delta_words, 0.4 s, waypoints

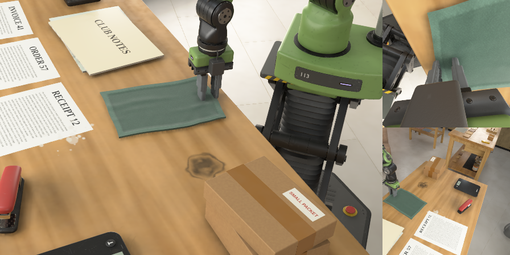R 80 882 1266, -1 100 0, -94 -1 -35, 23. Camera 898, 3 62 79, 100 -4 0

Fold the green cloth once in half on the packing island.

R left 2 down 2 tipaway 0 close 10
